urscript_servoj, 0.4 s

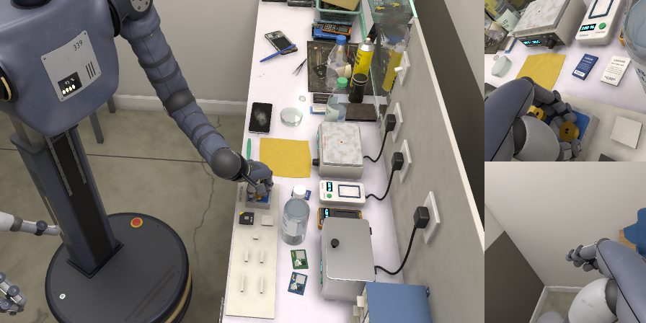R joints 59 105 -44 144 46 -63 140, 460 -372 499, 76 36 -54, 45 -89 3, 96, tips 15 -12 123, 21 106 124, 4 106 125, -13 107 122, -28 104 102. L joints 14 9 -29 94 -23 -111 97, 472 215 57, 0 0 -100, -20 -98 0, 19, tips 16 -29 125, 24 -63 126, 6 -64 126, -10 -40 66, -22 -39 60. Torso joints 778. Base. Camera 896 -499 1097, -38 56 -74, 83 56 1
servoj([1.0288, 1.8309, -0.7720, 2.5089, 0.8086, -1.0927, 2.4471]) # right
rq_move(0) # right
set_thumb([0.015, -0.012, 0.123]) # right
set_index([0.021, 0.106, 0.124]) # right
set_middle([0.004, 0.106, 0.125]) # right
set_ring([-0.013, 0.107, 0.122]) # right
set_little([-0.028, 0.104, 0.102]) # right
servoj([0.2468, 0.1495, -0.5025, 1.6430, -0.4039, -1.9297, 1.6961]) # left
rq_move(204) # left
set_thumb([0.016, -0.029, 0.125]) # left
set_index([0.024, -0.063, 0.126]) # left
set_middle([0.006, -0.064, 0.126]) # left
set_ring([-0.010, -0.040, 0.066]) # left
set_little([-0.022, -0.039, 0.060]) # left
set_torso([0.778])
set_base([0.000, 0.000, 0.0000])

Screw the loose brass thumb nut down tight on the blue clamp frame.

servoj([1.0299, 1.8290, -0.7674, 2.5096, 0.8127, -1.0973, 2.4450]) # right
servoj([0.1984, 0.2966, -0.5816, 1.7756, -0.2953, -1.7606, 1.4958]) # left
rq_move(250) # left
set_thumb([0.016, -0.045, 0.120]) # left
set_index([0.022, -0.056, 0.123]) # left
set_middle([0.006, -0.057, 0.122]) # left
set_ring([-0.010, -0.040, 0.063]) # left
set_little([-0.021, -0.040, 0.058]) # left
set_base([0.000, 0.000, -0.0003])
